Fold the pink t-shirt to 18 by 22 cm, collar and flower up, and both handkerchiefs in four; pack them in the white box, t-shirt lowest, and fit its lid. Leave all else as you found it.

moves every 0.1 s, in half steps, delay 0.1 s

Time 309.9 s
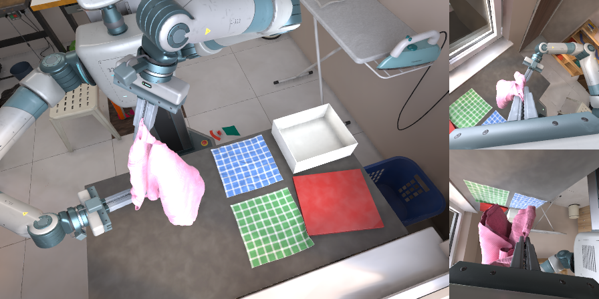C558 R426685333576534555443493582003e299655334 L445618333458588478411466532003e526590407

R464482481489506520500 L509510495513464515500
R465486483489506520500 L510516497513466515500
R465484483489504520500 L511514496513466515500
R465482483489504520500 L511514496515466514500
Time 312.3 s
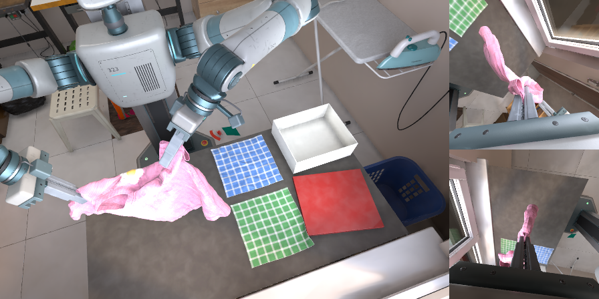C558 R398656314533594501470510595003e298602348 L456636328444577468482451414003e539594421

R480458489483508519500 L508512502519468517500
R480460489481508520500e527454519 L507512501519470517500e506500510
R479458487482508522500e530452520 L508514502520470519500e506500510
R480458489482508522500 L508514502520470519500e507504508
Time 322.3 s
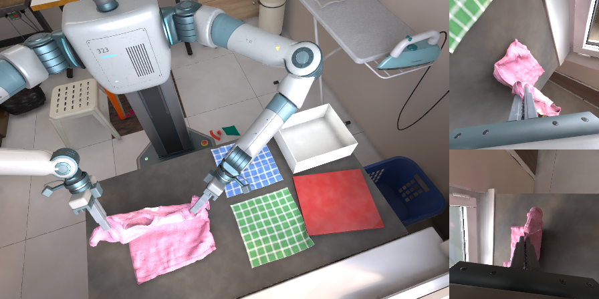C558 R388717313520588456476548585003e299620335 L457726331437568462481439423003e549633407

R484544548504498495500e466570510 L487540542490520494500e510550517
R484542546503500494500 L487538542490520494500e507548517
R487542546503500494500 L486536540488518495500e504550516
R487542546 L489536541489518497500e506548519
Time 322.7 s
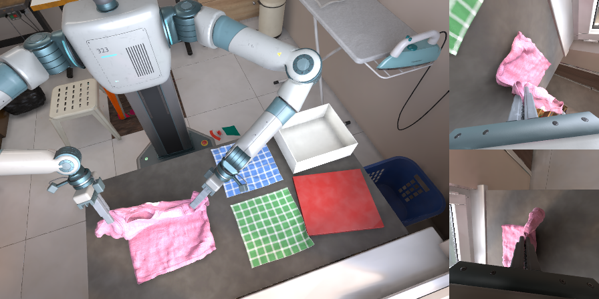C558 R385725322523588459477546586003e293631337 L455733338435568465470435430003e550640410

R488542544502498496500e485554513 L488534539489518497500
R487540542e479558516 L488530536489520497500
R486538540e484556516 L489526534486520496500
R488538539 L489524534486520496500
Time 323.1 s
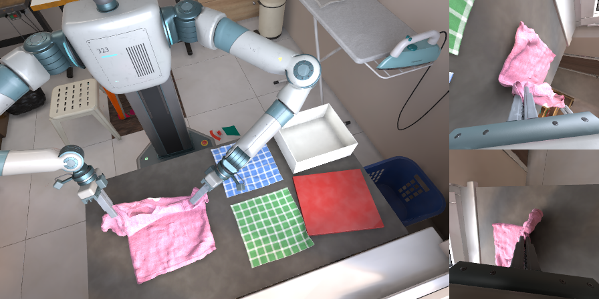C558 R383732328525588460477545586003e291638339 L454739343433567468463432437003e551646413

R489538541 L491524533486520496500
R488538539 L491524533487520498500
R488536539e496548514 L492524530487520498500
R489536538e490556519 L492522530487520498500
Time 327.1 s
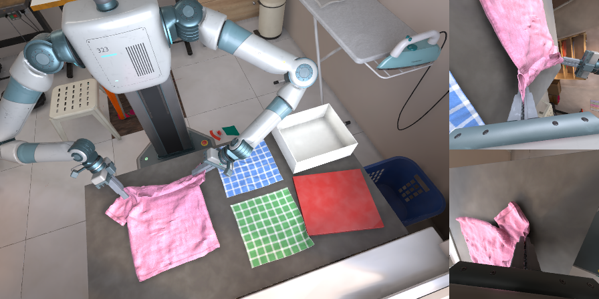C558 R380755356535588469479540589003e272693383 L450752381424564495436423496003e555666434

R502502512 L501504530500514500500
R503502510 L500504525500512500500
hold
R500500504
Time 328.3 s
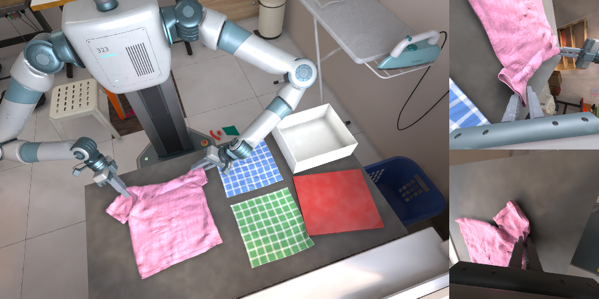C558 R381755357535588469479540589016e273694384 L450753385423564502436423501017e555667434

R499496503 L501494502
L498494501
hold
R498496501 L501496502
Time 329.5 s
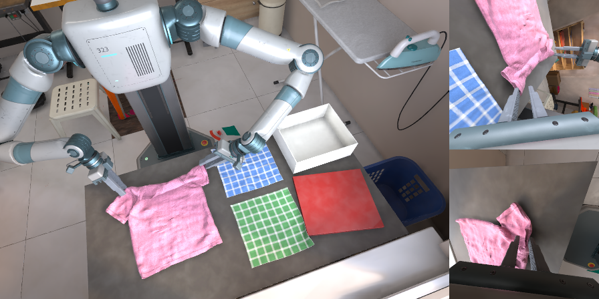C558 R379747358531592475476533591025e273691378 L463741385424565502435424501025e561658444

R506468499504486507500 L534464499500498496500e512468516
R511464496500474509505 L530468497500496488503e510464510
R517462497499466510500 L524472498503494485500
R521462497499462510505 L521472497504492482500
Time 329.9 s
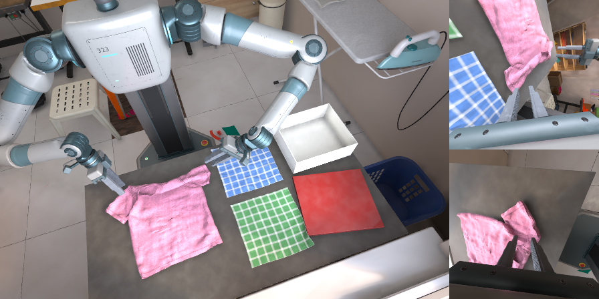C558 R381741358529594480463531588035e277688372 L469735385427569500431427499028e563652447

R523462496499462510500 L519474496504492482500
R524460493499462510505 L519474496502494483500
R524460493500462512500 L519474496502494483500
R524460493500462512505 L519474496502492483500
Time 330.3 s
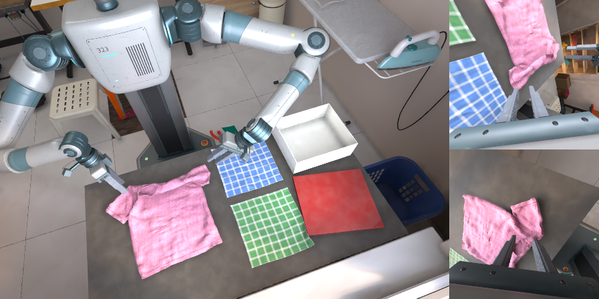C558 R385734357527595486442528576045e283685363 L473731384435576498424435495028e564647447

R524462493500462512500 L519474496502492483503
R525462495499462510505 L519474496502492483504
R522460494499462510500 L519472496502494483500
R522460494499462510505 L519472496502494483500
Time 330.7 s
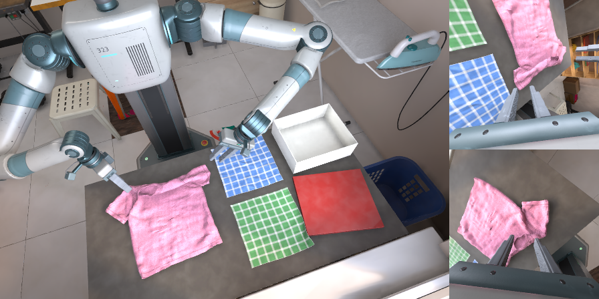C558 R389727355523597491423524560055e292682354 L477726383444583496418444490032e565642448

R521460493499462510500 L520472498503492485500
R524460493499462510505 L519472496502492483500
R524460493499462510500 L520472498502492483503e499476489
R522460494499462510505 L519472496502494483500e498474485
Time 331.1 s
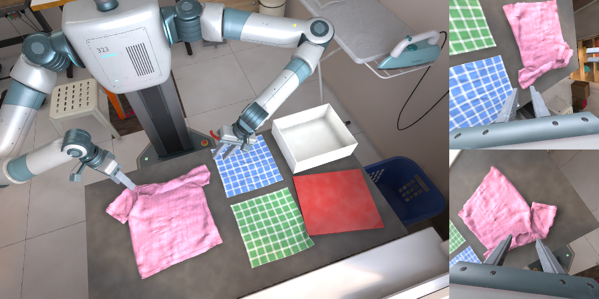C558 R393721354519598495411520542065e298678348 L480722382452587495414452486035e565640448

R522460494499462510500e550462458 L519472496502494483500
R521460493499462510505e549452456 L520474498504492482500
R523460492499462510500e550448458 L520472498504492482500
R523460492500462512505e547440457 L520472495502492483500
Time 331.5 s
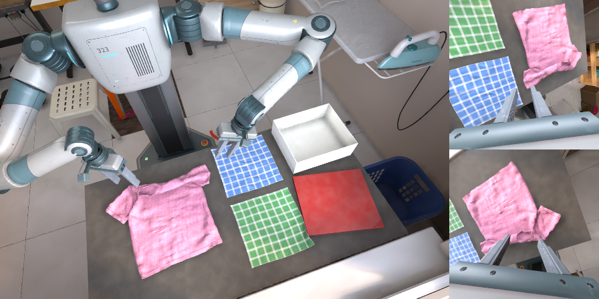C558 R397714353514599498403514520075e307671340 L484718381462592495410461481035e565635446

R521460493499462510500e545430461 L520470495502492483503
R521460493499462510505e543424462 L521472497502492483500
R521460493499464510500e544434468 L520472498502494483500
R520460491499464510505e544438473 L518472499502494483500
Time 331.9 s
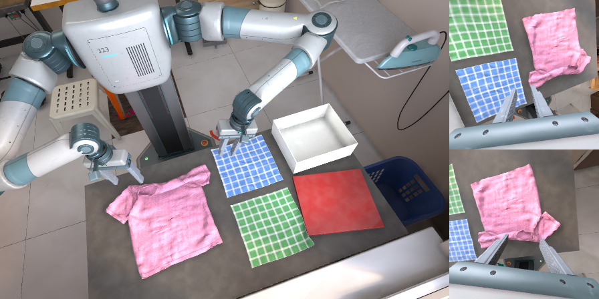C558 R402707351507600500400507496085e315660333 L488713380472596494407471476038e565632444

R520460491499462510500e544444477 L517472497504494482500
R520462491499464510500e545440479 L517472497502492483500
R513474495499476507500e529458486 L512480498502494487503
hold
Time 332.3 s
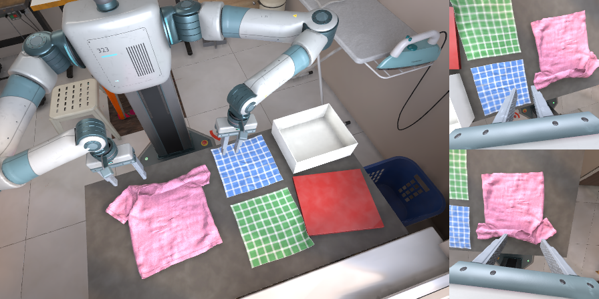C558 R406701349501600500404501474090e323649328 L491708380482598494406481472038e564628441

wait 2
L497498502
hold
R499498503
hold
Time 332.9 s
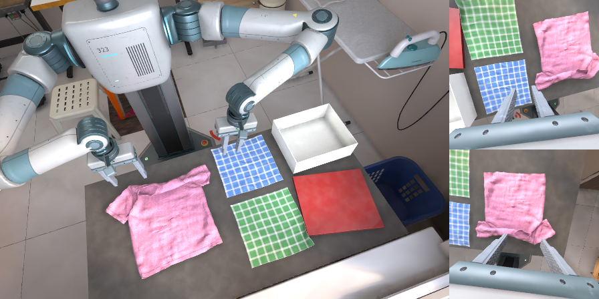C558 R406700349500600500404500471090e325646327 L492707380484599495406483471041e564627440

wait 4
R496498500 L496498500
hold
hold
hold
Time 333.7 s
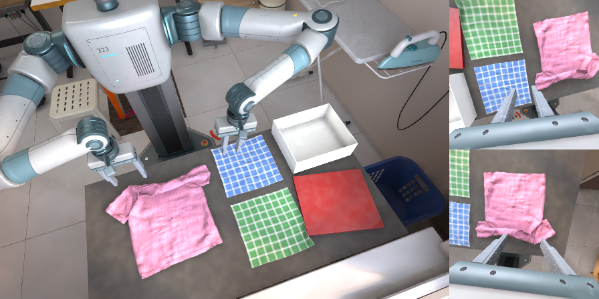C558 R406700349500600500404500471090e325646327 L492707379484599495406483471041e563627440

hold
R493510504499490498495 L477510499496514500497
R487522505498482497491 L454520496494528501500
R483532507497476495500 L438526492493536499500
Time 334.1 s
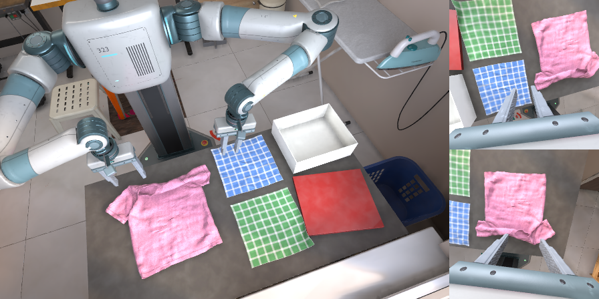C558 R406701349500600500405500468081e325646327 L490709379483598494405482476038e563627439

R482534508495474496495 L435526491492538498500
R483534510495474496500 L435526491490538499500
R483532510495474496496 L436526493490538499500
R484532509497474495500 L436528493490538499497e471512433
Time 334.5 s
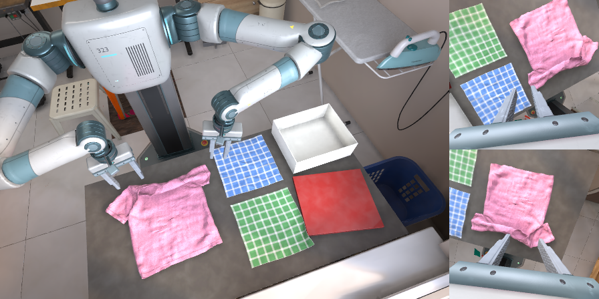C558 R402708350504600498412502452072e319651329 L477714377483598493402483503038e559631426

R484532509497474495495 L435528491490538499500e469514433
R484532509497476495500 L437528490490538499500
R484532509495476496496 L438526492490538499500
R483530507495474496500 L438526492491538500500
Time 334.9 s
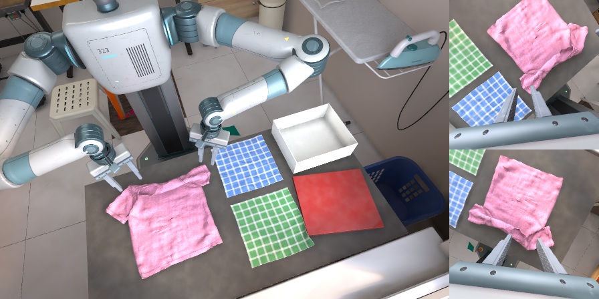C558 R400713352507600497420503440063e315654331 L467719375482598492404484524035e555633417

R484532509495474496496 L436526493491538500500
R484532509495474496500 L435528491490538499500
R484532509497476495495 L436528493490538499497
R484532509497474495500 L438528492490538499500
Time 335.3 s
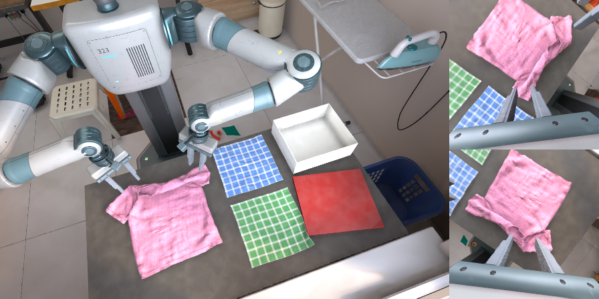C558 R397719353510599495431503428054e310657333 L456724374481598491413487547035e548637406

R484532509497474495496 L438528492490538499500
R484532509495474496500 L438528492490538499500e451518445
R484532509495476496495 L438526492490538499500e449514446
R484532509495476496500 L438526492491538500500
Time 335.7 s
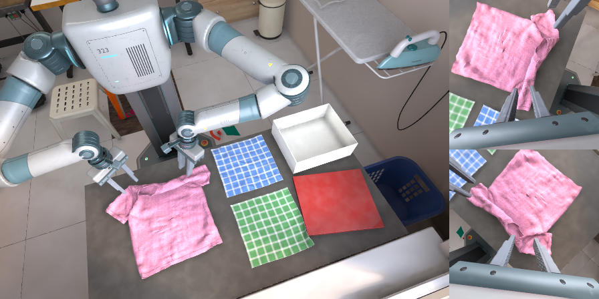C558 R395725354514599495443504418045e304660337 L445730372479597490426491567032e540642396

R485532511497476495496 L438528492491538500497
R484532509495474496500 L438528492490536499500
R484532509495474496495 L438526492490536499500
R487532510495474496500 L441528494490538499500
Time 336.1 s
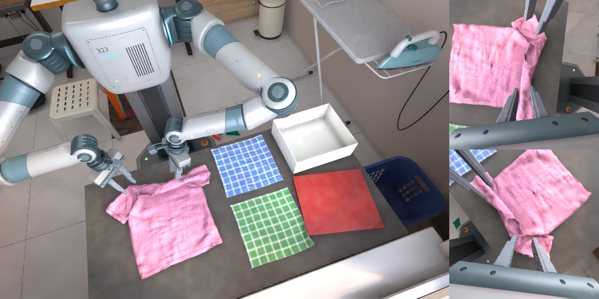C558 R392731355517598495457503410036e298662340 L434735370478597490444496583029e531645387

R491532508497476495500 L448530493491536500500
R497536506498484497500 L456534495493524499500
R500538504 L464534497
R505538504 L471536498
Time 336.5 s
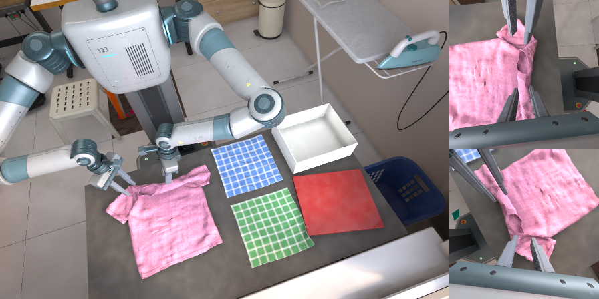C558 R390738356520598496469502405036e294665343 L424741368476597490461500592029e522649381

R506536503 L478536498
R506524503 L487526501500500500500e484516493
R504510502
hold
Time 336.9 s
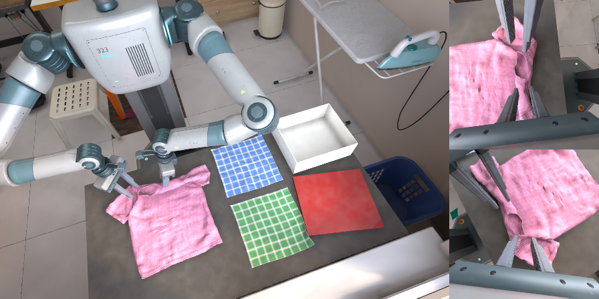C558 R391744356520598496469502405036e295668344 L420747368476597490461500592029e517654379

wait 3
L503498501
R504498502 L505498502
hold
hold
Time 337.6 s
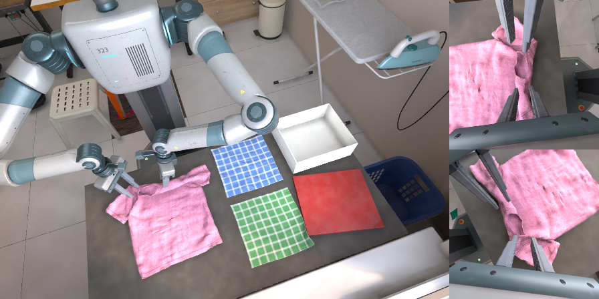C558 R391744357520598496469502405036e295669344 L421747368476597490461500592029e517654379

hold
hold
R501508502 L500508500
R504518502500500500497 L500516500500500500497
R505526504 L501524502
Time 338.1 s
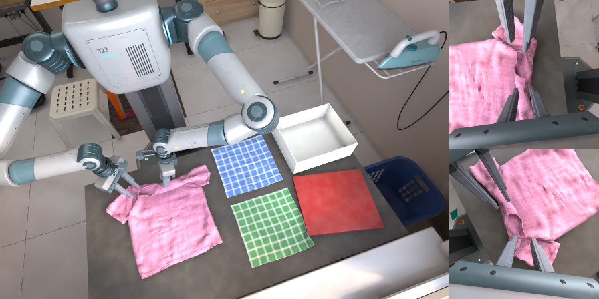C558 R392745357520598496469502405036e295670345 L421747368476597490461500592029e517655379

R505528504 L501524502
R503528505 L501526502
R502528503 L500524500
R502528503498500501497 L500524500
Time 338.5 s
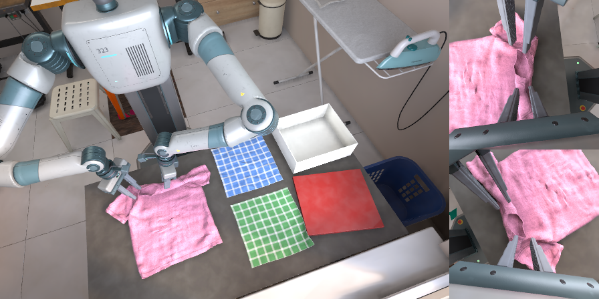C558 R392750357520598496469502405033e296673346 L421752368476597490461500592026e516658379

R504526502 L500524500
R504516502 L501516502
hold
hold
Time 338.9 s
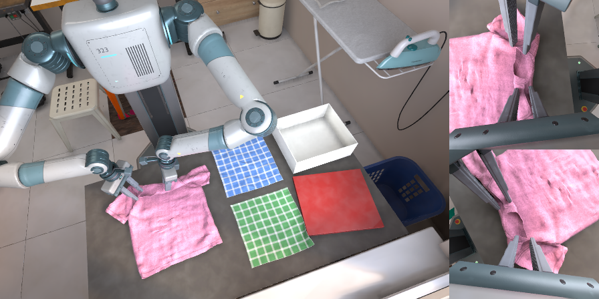C558 R393754357520598495469502405030e297675346 L421756367476597490461500592026e516661380

R499498503500500500493 L501500502500500500493
hold
hold
R501498502
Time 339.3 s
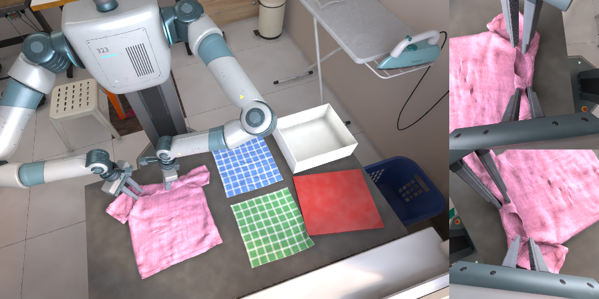C558 R393754357520598495469502405023e297675346 L421756367476597490461500592019e516661380

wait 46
R501500502500500500492 L501498502500500500494
hold
hold
hold
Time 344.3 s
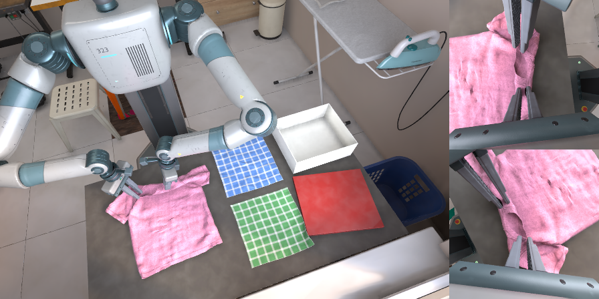C558 R393754357520598495469502405015e297675346 L421756367476597490461500592013e516661380

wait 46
R501498502500500500494 L501498502498500501495
hold
hold
hold
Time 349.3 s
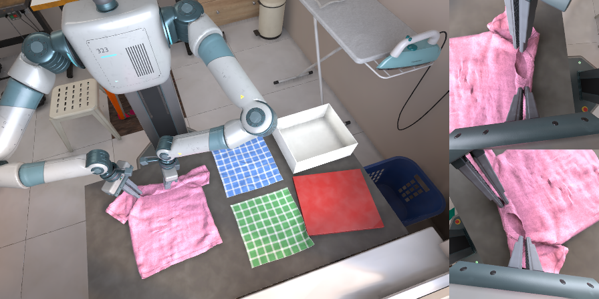C558 R393754357520598496469502405008e297675346 L421756367476597490461500592006e516661380

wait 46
R499498503500500500495 L499500503500500500495
hold
hold
R501498502 L501498502
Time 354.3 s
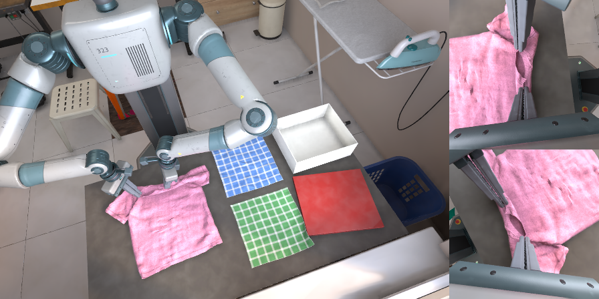C558 R393754357520598496469502405002e297675346 L421756367476597490461500592002e516661380

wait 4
R500492509498496501500 L503492510496500498500
R500486516496494500500 L504486516491500496500
R501482522494492501500 L506480522488498495500
R501482522492492502500 L504480523487498494500
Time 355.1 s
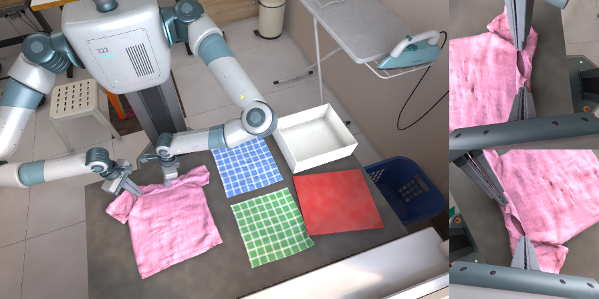C558 R393753359520598494472500404002e297675346 L422754369478596486461505592002e516661381

R501482522493490504500 L504480523487498494500
R501482522495490503500 L503480521487498494500
R501484522495490503500e516494488 L504482523488498495500
R502488524495492503500 L504484523488498495500
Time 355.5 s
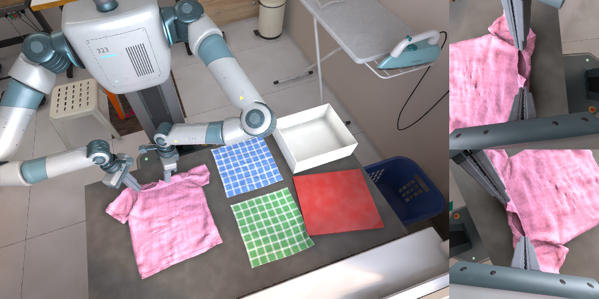C558 R393750362519598492477496403002e299675345 L422751372481596479460512591002e516662380

R503494526494492501500 L506490527487498494500e489512497
R504498528493492499500 L507494528486498492500e481516495
R502504529493492499500 L508498530486498492500
R502506529492492498500 L506502531486498492500
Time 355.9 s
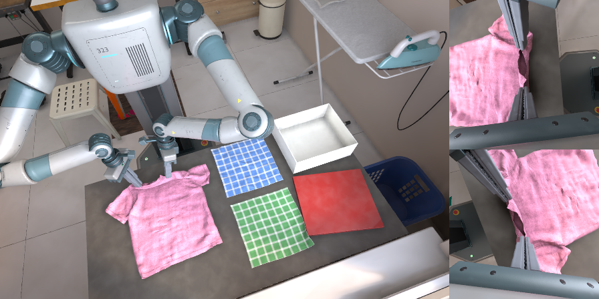C558 R393749367519598489482492402002e302676344 L423750377485595471460521589002e514665380

R503508530492492498500 L504504532486498492500
R503508530492492498500 L507504533485498490500
R505508529493492499500 L508506530485498490500
R504508528493492499500 L507506528486498492500
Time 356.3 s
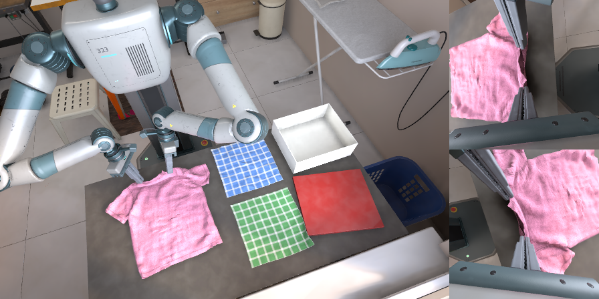C558 R394751372521597485487488402002e303680346 L424750382490592463460531586002e509671380

R503510526 L506510527492498493500
R501510522 L504510523
R502512520 L503512521
R501514518 L504514519
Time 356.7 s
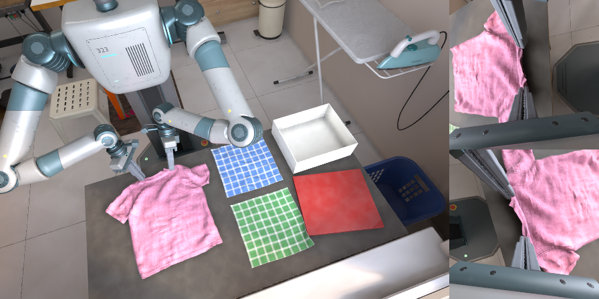C558 R394753376522596483489485402002e305683347 L425752386494591458460536584002e505677381

R503514517 L504516519
R502512515 L503516517
R501506511
L501504506
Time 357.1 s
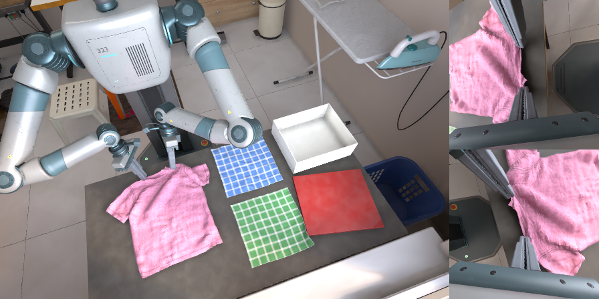C558 R394755378522596483489485402002e306686348 L425755389494591458460536584002e505681383

hold
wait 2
R498498501498500501510 L498498501498500501510
R496498500498500501515 L496496500498500501514e497494495
R496498500 L496496500
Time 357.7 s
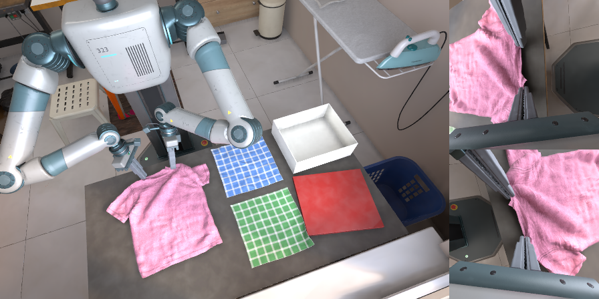C558 R394755379521596483489485402004e306687349 L425756389494591458460536584002e505681383

R495498498500500500508 L493496499500500500509
R495498498
R495498498 L496496500
hold
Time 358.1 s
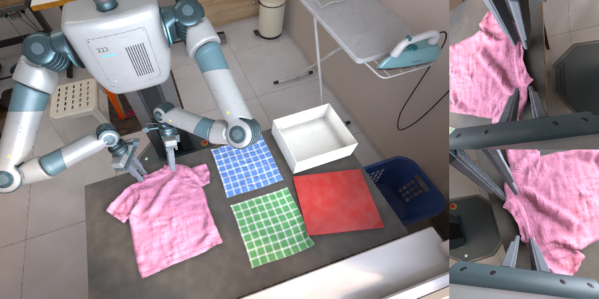C558 R393755378521596483489485402025e305686349 L424755389494591458460536584025e504681382

R498496501 L498496501
R500484500506502506500 L500484500507500501500
R501470497511504512500 L501468497515500503500
R502460495514506517500 L504456495521500504500
